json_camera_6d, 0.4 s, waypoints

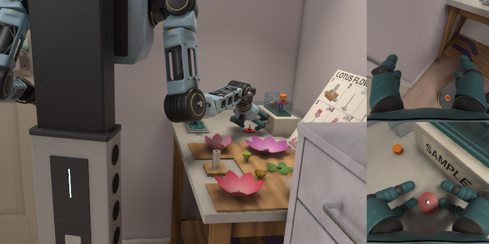R 264 10 1447, 35 52 78, 85 18 -50, 41, tips 19 -29 113, 19 29 113, -19 29 113, -19 -29 113. L -444 -29 1465, 55 40 73, 72 23 -66, 112, tips 19 66 131, 19 -66 131, -19 -66 131, -19 66 131. Base. Camera 1218, 4 -96 -29
{"right": {"position": [0.264, 0.010, 1.447], "rotation": [0.401, -0.835, 0.378, 0.848, 0.182, -0.497], "gripper": 0.041, "thumb": [0.019, -0.029, 0.113], "index": [0.019, 0.029, 0.113], "middle": [-0.019, 0.029, 0.113], "ring": [-0.019, -0.029, 0.113]}, "left": {"position": [-0.444, -0.029, 1.465], "rotation": [0.431, -0.888, 0.161, 0.716, 0.228, -0.660], "gripper": 0.112, "thumb": [0.019, 0.066, 0.131], "index": [0.019, -0.066, 0.131], "middle": [-0.019, -0.066, 0.131], "ring": [-0.019, 0.066, 0.131]}, "base": [0.000, 0.000, 0.000]}

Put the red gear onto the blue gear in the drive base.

{"right": {"position": [0.263, 0.020, 1.451], "rotation": [0.401, -0.835, 0.378, 0.848, 0.182, -0.497], "gripper": 0.042, "thumb": [0.019, -0.029, 0.114], "index": [0.019, 0.029, 0.113], "middle": [-0.019, 0.029, 0.113], "ring": [-0.019, -0.029, 0.113]}, "left": {"position": [-0.444, -0.029, 1.465], "rotation": [0.431, -0.887, 0.162, 0.716, 0.227, -0.660], "gripper": 0.112, "thumb": [0.019, 0.066, 0.131], "index": [0.019, -0.066, 0.131], "middle": [-0.019, -0.066, 0.131], "ring": [-0.019, 0.066, 0.131]}, "base": [0.000, 0.000, 0.000]}
